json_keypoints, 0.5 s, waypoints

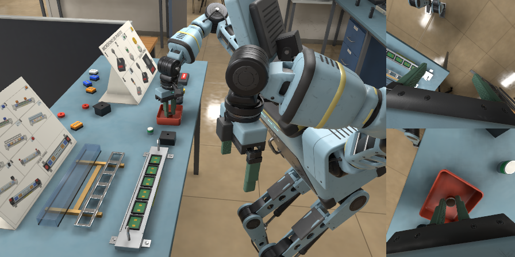R 419 -371 891, 1 0 -100, 92 38 1, 24. L 439 345 1174, 0 0 -100, 0 100 0, 110. Base. Camera 679 820 1604, -25 -80 -55, -96 28 1
{"right": {"points": [417.7, -370.5, 1011.1, 398.8, -379.3, 890.9, 439.2, -362.5, 891.3]}, "left": {"points": [439.2, 345.2, 1294.4, 439.3, 410.2, 1174.3, 439.4, 280.2, 1174.4]}, "base": [0.0, 0.0, 0.000]}

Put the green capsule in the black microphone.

{"right": {"points": [418.3, -371.5, 1013.0, 390.4, -383.0, 892.8, 448.0, -359.1, 893.2]}, "left": {"points": [439.8, 344.9, 1294.4, 439.8, 409.8, 1174.3, 440.0, 279.8, 1174.4]}}
